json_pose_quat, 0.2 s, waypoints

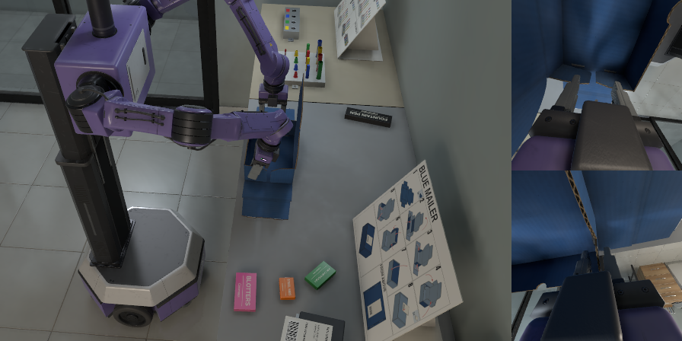R 481 -110 44, -31 0 -95, -1 -100 0, 26. L 527 123 81, 0 0 -100, -100 1 0, 61. Base. Camera 552 -1223 1175, -4 70 -71, 100 7 2
{"right": {"position": [0.481, -0.110, 0.044], "rotation": [0.000, 0.987, -0.007, -0.158], "gripper": 0.026}, "left": {"position": [0.527, 0.123, 0.081], "rotation": [0.000, 0.702, -0.712, 0.000], "gripper": 0.061}, "base": [0.000, 0.000, 0.000]}

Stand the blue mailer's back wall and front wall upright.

{"right": {"position": [0.476, -0.119, 0.092], "rotation": [-0.002, 0.988, -0.011, -0.152]}, "left": {"position": [0.526, 0.124, 0.076], "rotation": [0.000, 0.703, -0.711, 0.001]}}
